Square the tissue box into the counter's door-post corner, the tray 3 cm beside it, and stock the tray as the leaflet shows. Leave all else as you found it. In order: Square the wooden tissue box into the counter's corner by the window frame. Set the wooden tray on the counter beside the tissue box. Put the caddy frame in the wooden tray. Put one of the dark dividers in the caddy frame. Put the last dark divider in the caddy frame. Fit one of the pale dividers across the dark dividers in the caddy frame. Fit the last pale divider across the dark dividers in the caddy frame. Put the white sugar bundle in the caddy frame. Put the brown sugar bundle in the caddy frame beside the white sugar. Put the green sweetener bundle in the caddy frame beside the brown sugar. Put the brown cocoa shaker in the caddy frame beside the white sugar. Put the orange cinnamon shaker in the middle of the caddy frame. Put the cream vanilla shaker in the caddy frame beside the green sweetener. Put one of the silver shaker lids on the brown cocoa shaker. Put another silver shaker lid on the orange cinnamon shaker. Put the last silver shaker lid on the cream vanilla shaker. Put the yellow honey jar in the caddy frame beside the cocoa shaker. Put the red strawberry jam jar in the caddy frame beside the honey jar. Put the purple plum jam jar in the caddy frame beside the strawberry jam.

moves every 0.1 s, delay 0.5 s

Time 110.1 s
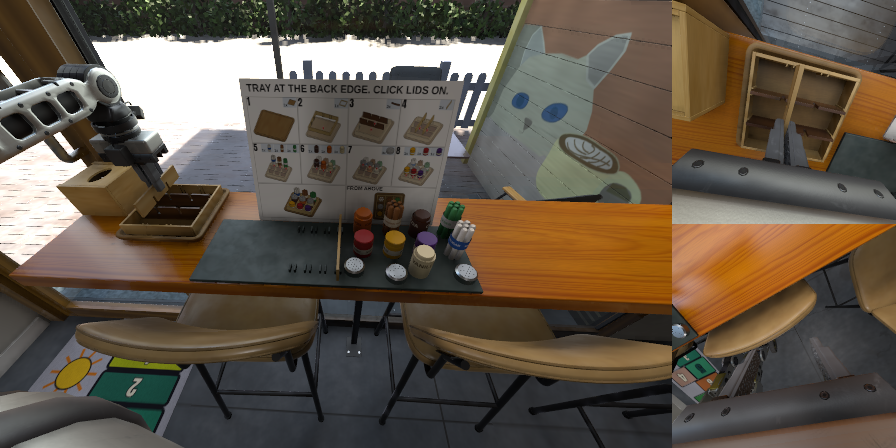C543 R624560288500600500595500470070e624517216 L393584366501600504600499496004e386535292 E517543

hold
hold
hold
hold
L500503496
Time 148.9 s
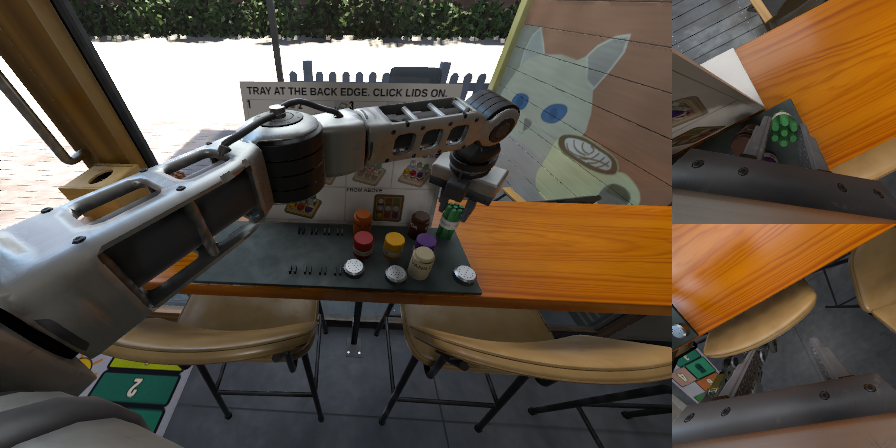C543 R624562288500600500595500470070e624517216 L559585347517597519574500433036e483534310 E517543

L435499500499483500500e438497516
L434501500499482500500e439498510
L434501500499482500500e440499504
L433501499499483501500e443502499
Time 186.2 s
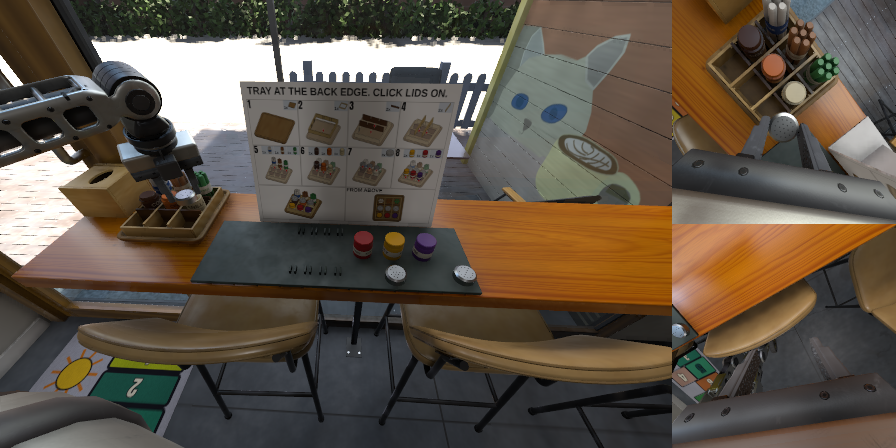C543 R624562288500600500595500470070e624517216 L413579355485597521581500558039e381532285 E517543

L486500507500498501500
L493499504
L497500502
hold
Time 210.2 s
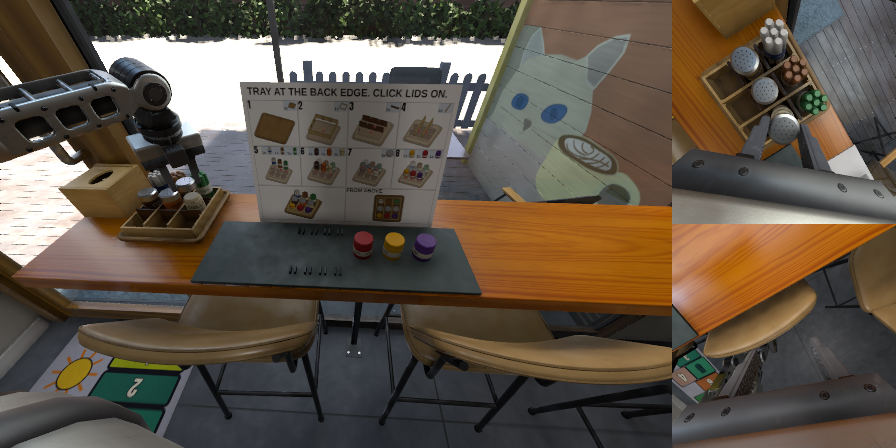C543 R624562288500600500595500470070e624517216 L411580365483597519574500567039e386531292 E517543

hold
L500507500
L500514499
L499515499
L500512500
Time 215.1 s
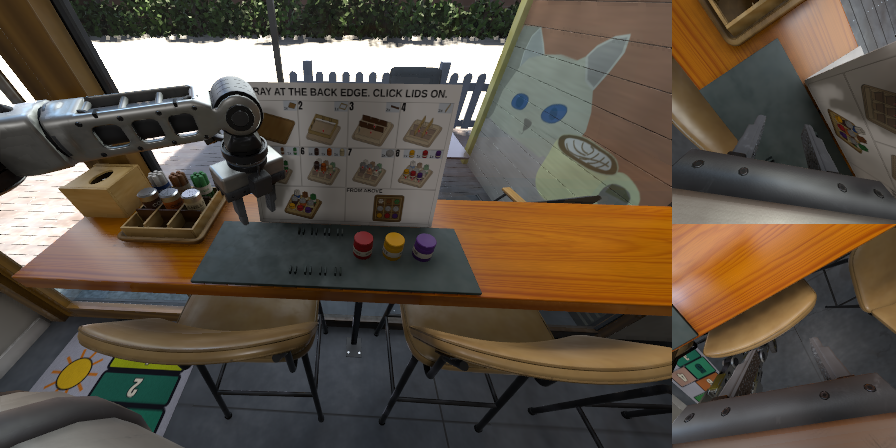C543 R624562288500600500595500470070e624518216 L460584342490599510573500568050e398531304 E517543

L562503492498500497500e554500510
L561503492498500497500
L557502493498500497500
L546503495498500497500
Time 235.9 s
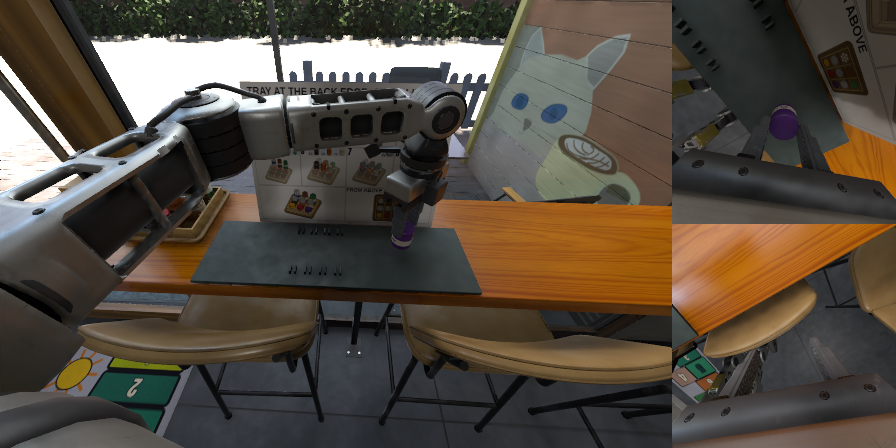C543 R624562288500600500595500470070e624517216 L527584334500600500574499568038e456532319 E517543

L439497507
L439497507
L439497507
L439497507
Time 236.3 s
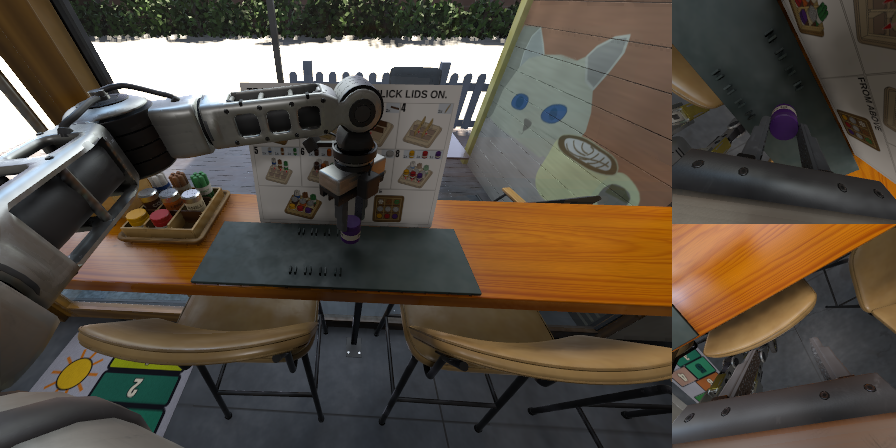C543 R624562288499600500595501470070e624517216 L501583337501600500574499568038e431533319 E517543

L440498507
L440498508e468498471
L440498510e473498472
L440499512500499500500e478499474
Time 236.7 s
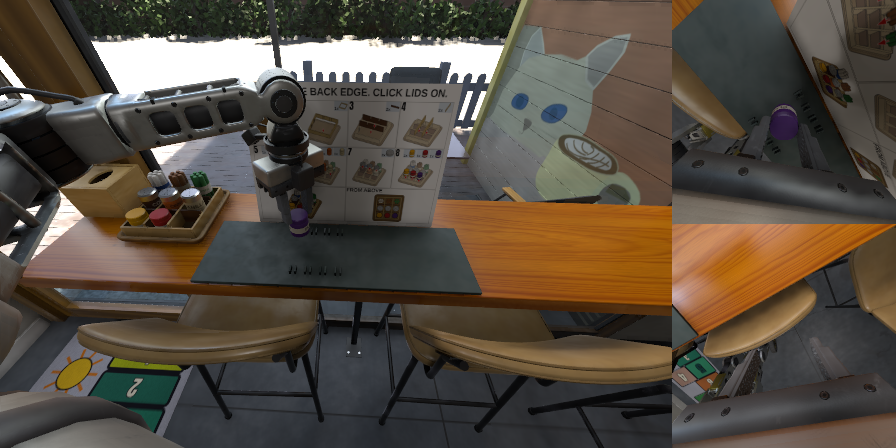C543 R624562288499600500595501470070e624517216 L475582340500600500574500567038e408532311 E517543

L441500513e481500476
L445500513e487499482
L451501512
L464501510
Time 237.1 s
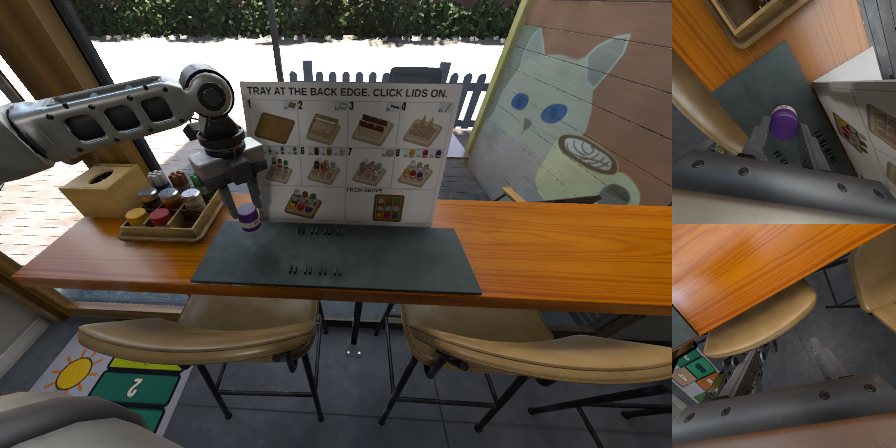C543 R624562288499600500595501470070e624517216 L448581343500600500574500567038e392533299 E517543

L477500507
L487500504
L493500502
hold
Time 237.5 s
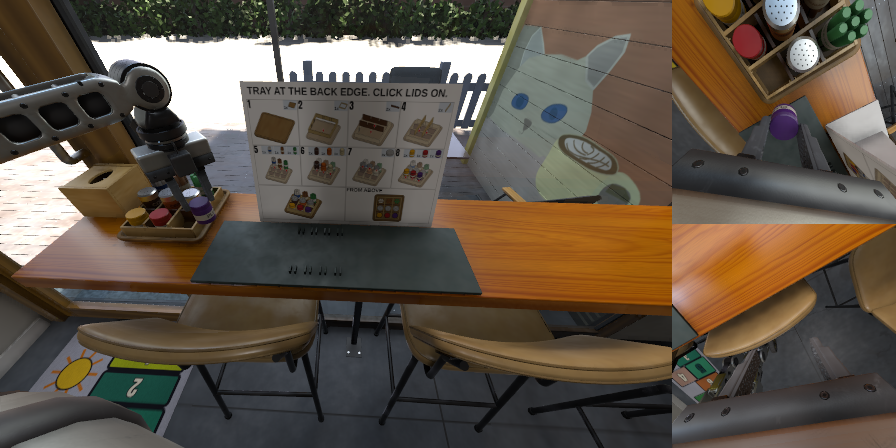C543 R624562288500600500595500470070e624517216 L423581349501600500573500568038e383532288 E517543

hold
hold
hold
hold
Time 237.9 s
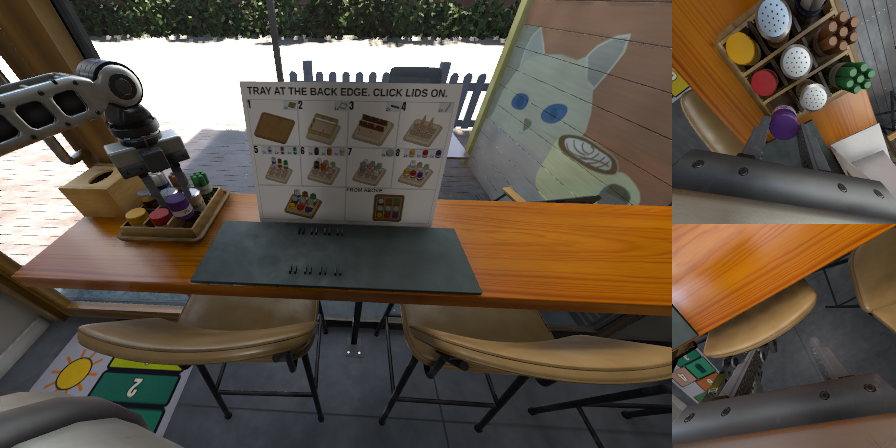C543 R624562288500600500595500470070e624517216 L412581352501600500573500568038e382532286 E517543

L500507500
L499514500
L499520500
L500521500
L500517500
L500512500
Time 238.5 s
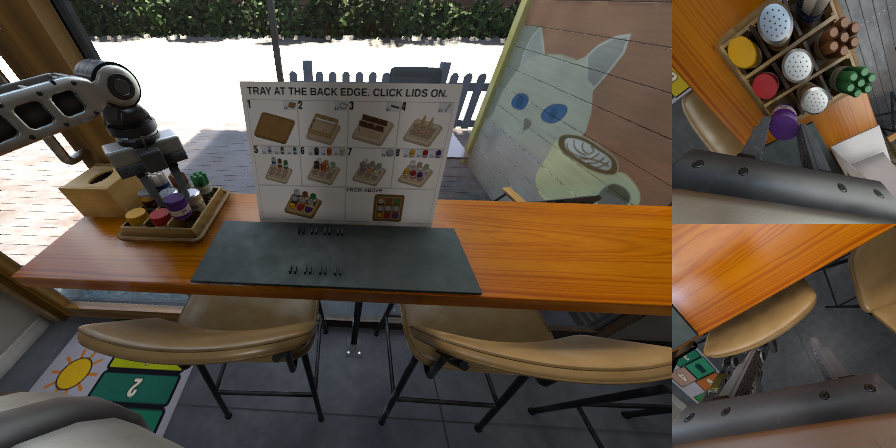C543 R624562288500600500595500470070e624517216 L411581352500600500573500568038e382532286 E517543

L500507500
L500504500500500500510
hold
hold
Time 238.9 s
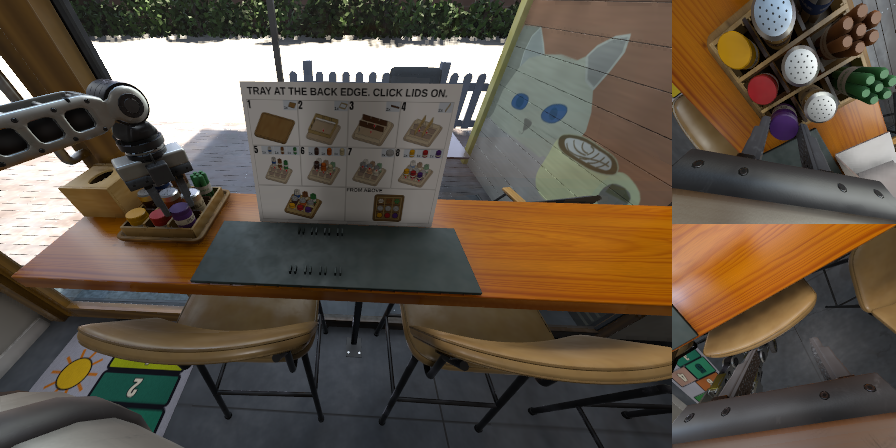C543 R624562288500600500595500470070e624517216 L411589352500600500573500568038e382534286 E517543

hold
L500498500
L500490500
L500479500
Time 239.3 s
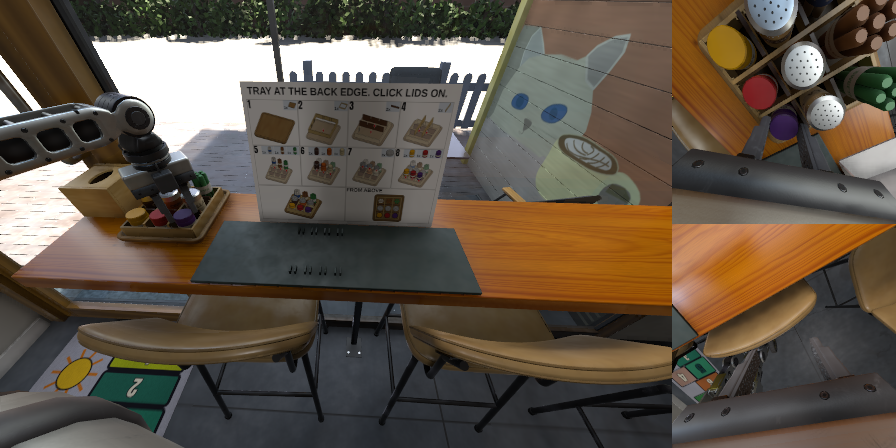C543 R624562288500600500595500470070e624517216 L410592352500600500573500568038e382535286 E517543

L502467499
L504459498501500501500
L507460498506500506500
L509464498511500511500
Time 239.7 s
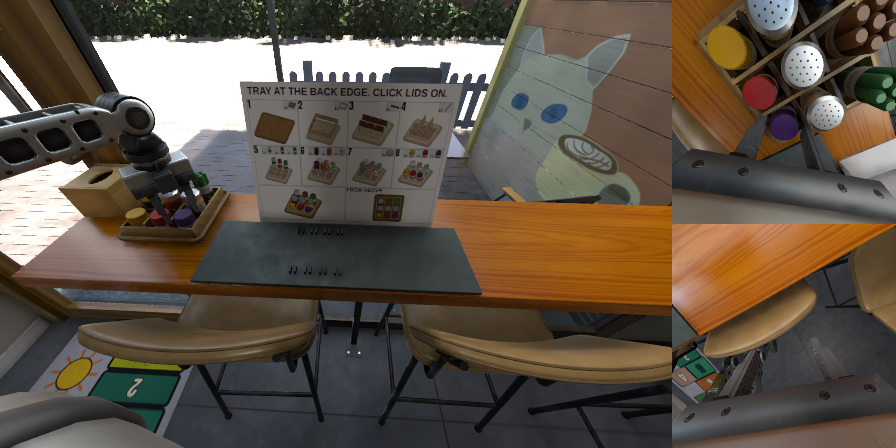C543 R624562288500600500595500470070e624517216 L410592352500600500573500568048e382534286 E517543

L511466497513500513500
L512468496514500513522
L511473497512500510500
L508480498508500507500e503493503
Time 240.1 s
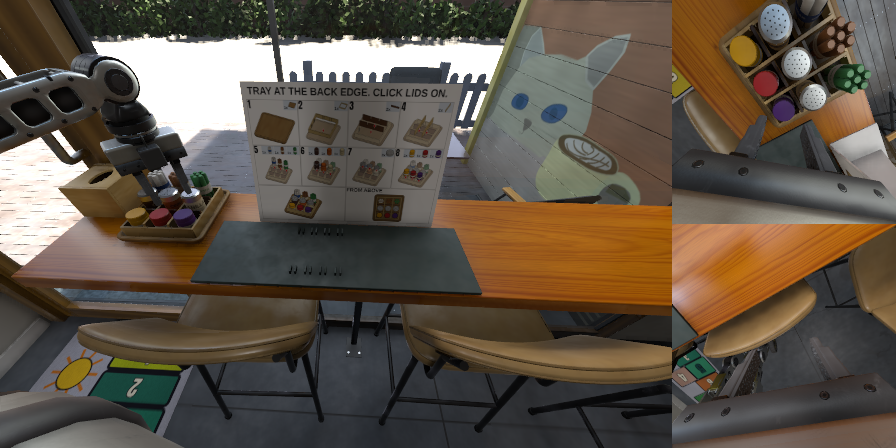C543 R624562288500600500595500470070e624517216 L412577351499600502573500568048e382533286 E517543

L505488499504500505500
L503494499502501503500
L502498499
hold
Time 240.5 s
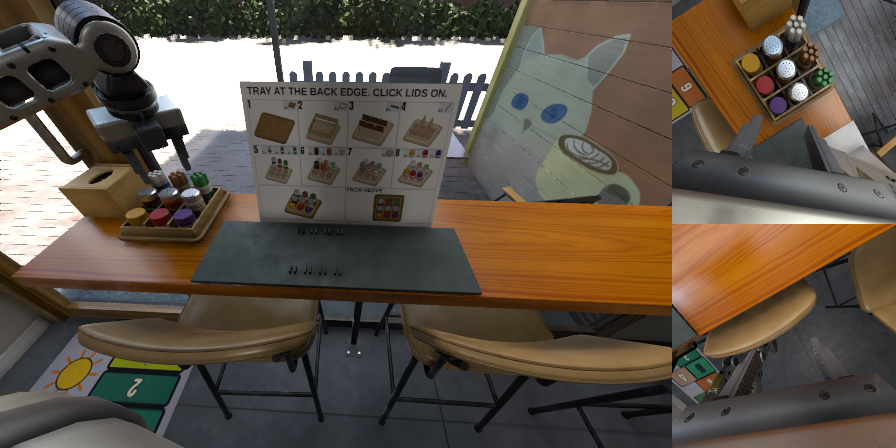C543 R624562288500600500595500470070e624517216 L416563350480596521573500568070e382530286 E517543

hold
hold
hold
hold
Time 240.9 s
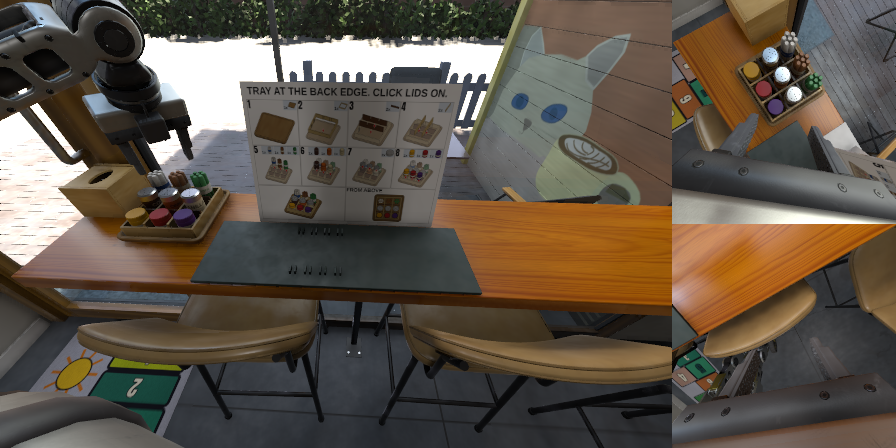C543 R624562288500600500595500470070e624517216 L418558350475593527574500567070e382528287 E517543

hold
hold
hold
hold
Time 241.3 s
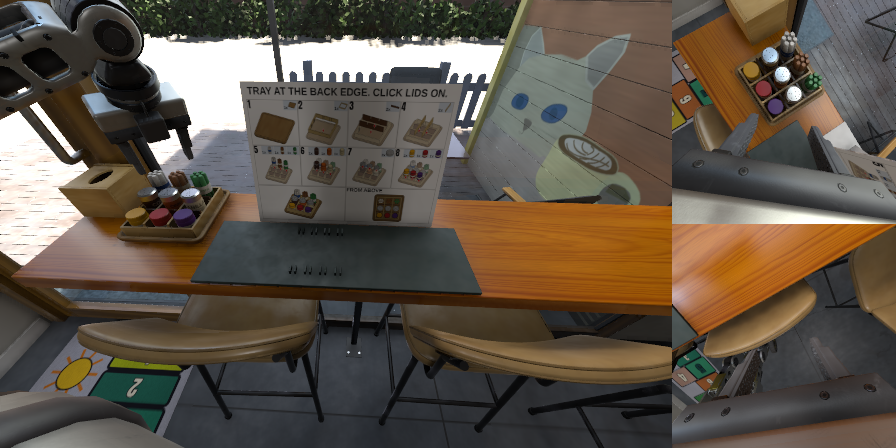C543 R624562288500600500595500470070e624517216 L418558349475593527574500567070e382528287 E517543

hold
hold
hold
hold
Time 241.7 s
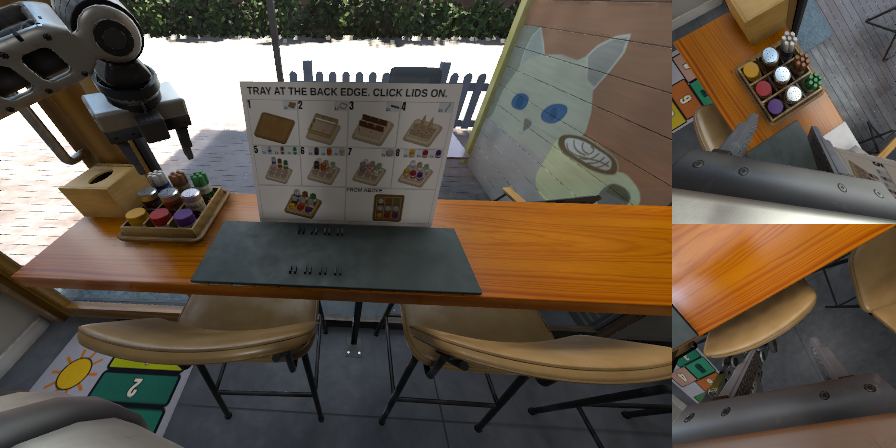C543 R624562288500600500595500470070e624517216 L418558349475593527574500567070e382528287 E517543

done
